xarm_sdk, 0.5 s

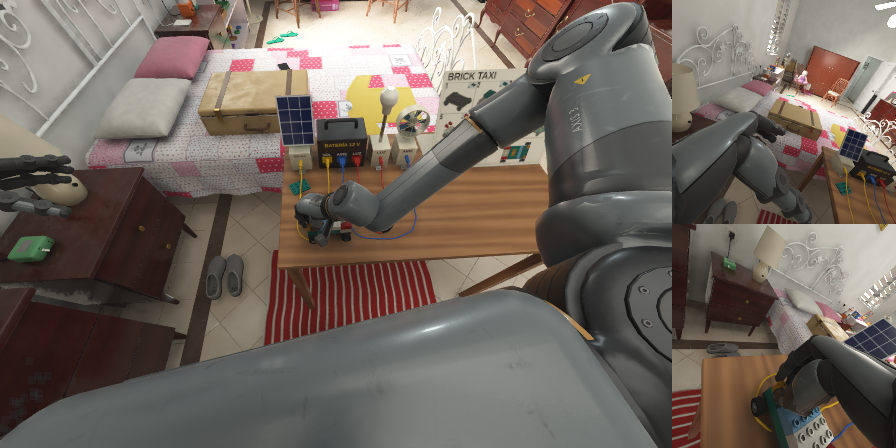R 441 -15 78, 2 8 -100, 80 59 7, 6, tips 17 35 123, 25 60 124, 6 56 124, -14 43 56. L 468 389 324, 24 -77 -59, -95 -31 1, 96, tips 17 13 122, 29 -106 123, 6 -107 125, -18 -107 121. Camera 115 -15 633, 49 -11 -86, -22 -97 0
right.set_servo_cartesian([441.3, -15.0, 77.7, 176.0, -3.1, 126.8])
right.set_gripper_position(53)
right.move_thumb(17.1, 35.3, 123.1)
right.move_index(24.6, 59.6, 124.3)
right.move_middle(5.6, 56.0, 124.1)
right.move_ring(-13.6, 43.3, 56.1)
left.set_servo_cartesian([467.7, 389.3, 324.1, 179.1, -54.0, -71.3])
left.set_gripper_position(850)
left.move_thumb(16.9, 12.7, 122.0)
left.move_index(29.1, -106.0, 123.5)
left.move_middle(5.6, -106.9, 124.6)
left.move_ring(-18.0, -107.0, 121.0)

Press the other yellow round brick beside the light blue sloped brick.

right.set_servo_cartesian([441.6, -15.9, 74.6, 176.0, -3.1, 126.7])
right.set_gripper_position(0)
right.move_thumb(18.9, 49.6, 118.1)
right.move_index(23.6, 50.2, 120.6)
right.move_middle(5.6, 49.0, 120.3)
right.move_ring(-13.4, 42.7, 56.4)
left.set_servo_cartesian([467.8, 389.1, 324.1, 179.1, -54.1, -71.3])
left.move_thumb(16.8, 12.6, 122.0)
